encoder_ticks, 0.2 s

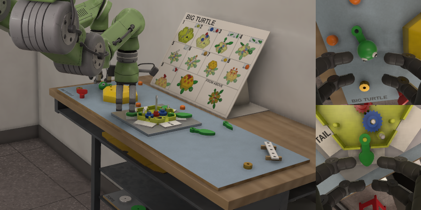R joints -38 -21 70 52 136 126 -64, 395 47 38, 0 0 -100, -53 -85 0, 27, tips 19 -24 131, 18 20 131, -18 12 128, -18 -12 128. L joints 22 -14 64 51 136 126 -166, 471 352 38, 1 0 -100, -18 -98 0, 41, tips 18 28 130, 18 -29 131, -18 -28 130, -18 29 131. Torso joints 724. Base. Camera -344 -1142 522, 55 77 -31, 82 -57 5
1616,1814,2841,2634,3592,3476,1318,27,19,-24,131,18,20,131,-18,12,128,-18,-12,128,2295,1887,2780,2630,3595,3478,154,41,18,28,130,18,-29,131,-18,-28,130,-18,29,131,724,0,0,2048

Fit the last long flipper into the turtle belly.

1637,1816,2897,2632,3530,3572,1377,37,19,-27,130,18,26,131,-18,25,130,-18,-24,130,2295,1887,2779,2630,3595,3478,155,41,18,28,130,18,-30,130,-18,-27,130,-18,28,131,724,0,0,2048
